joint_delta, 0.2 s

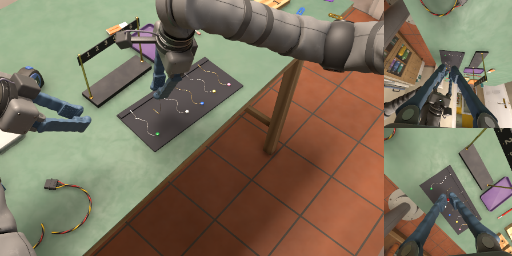R joints 51 13 -46 92 89 -135 39, 598 -59 99, 24 6 -97, 85 -50 18, 6. L joints 63 27 -45 64 -127 119 66, 622 132 165, -16 -62 -77, 97 -24 0, 14. Camera 176 349 748, 38 -46 -80, -77 -64 1

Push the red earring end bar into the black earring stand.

R525499526490493518594494 L500500500500500500500500
